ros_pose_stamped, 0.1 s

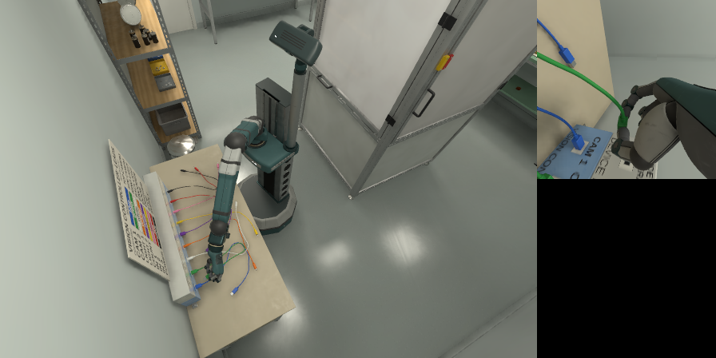R 696 438 147, 68 -13 -72, 21 98 2, 4, tips 17 33 107, 25 58 108, 6 46 63. Base. Camera 651 775 1283, -36 -40 -84, -75 66 1
pose: {position: {x: 0.6960, y: 0.4383, z: 0.1470}, orientation: {x: 0.101, y: 0.922, z: -0.029, w: 0.372}}
gripper: {position: 0.0038}
thumb: {thumb_x: 0.0173, thumb_y: 0.0331, thumb_z: 0.1067}
index: {index_x: 0.0250, index_y: 0.0583, index_z: 0.1084}
middle: {middle_x: 0.0064, middle_y: 0.0455, middle_z: 0.0626}
base: {forward: 0.0000, left: 0.0000, turn_left: 0.000}

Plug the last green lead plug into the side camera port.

pose: {position: {x: 0.7181, y: 0.4297, z: 0.1484}, orientation: {x: 0.113, y: 0.920, z: -0.033, w: 0.373}}
gripper: {position: 0.0000}
thumb: {thumb_x: 0.0213, thumb_y: 0.0461, thumb_z: 0.0998}
index: {index_x: 0.0215, index_y: 0.0442, index_z: 0.0994}
middle: {middle_x: 0.0064, middle_y: 0.0455, middle_z: 0.0625}
